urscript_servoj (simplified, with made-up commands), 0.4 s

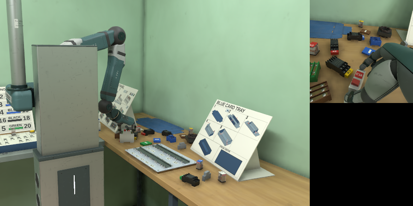R joints 80 65 132 -65 47, 168 -406 67, 49 -23 -84, -43 -90 0, 38, tips 15 11 125, 15 83 126, 6 44 74. Torso joints 792. Base. Camera -1361 363 556, 83 -52 -19, -52 -85 2
servoj([1.3928, 1.1336, 2.3076, -1.1320, 0.8130])
rq_move(155)
set_thumb([0.015, 0.011, 0.125])
set_index([0.015, 0.083, 0.126])
set_middle([0.006, 0.044, 0.074])
set_torso([0.792])
set_base([0.000, 0.000, 0.0000])

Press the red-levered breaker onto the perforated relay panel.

servoj([1.3912, 1.1272, 2.3027, -1.1041, 0.7828])
rq_move(187)
set_thumb([0.015, 0.018, 0.125])
set_index([0.015, 0.073, 0.126])
set_base([0.000, 0.000, -0.0001])
